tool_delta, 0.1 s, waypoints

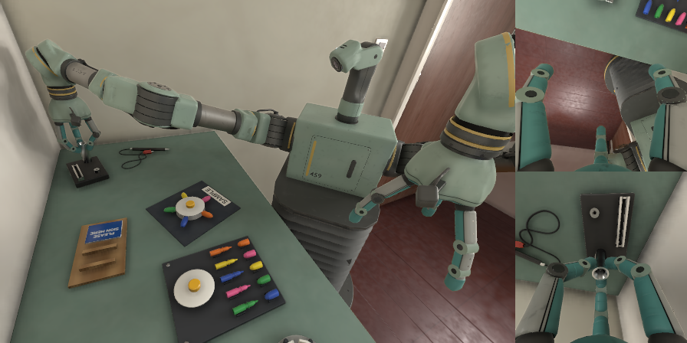R -488 401 644, 0 100 0, -98 0 -19, 16, tips 0 -17 146, 13 7 147, -14 8 146. L 264 268 259, 0 100 0, -95 0 33, 142, tips 0 82 147, 71 -41 147, -71 -41 147. Base. Camera 1324, 5 57 82, 100 -10 0

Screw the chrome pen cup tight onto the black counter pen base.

R501500500500500500507t500496500i504502500m498501500 L499499500500500500500 B500500501
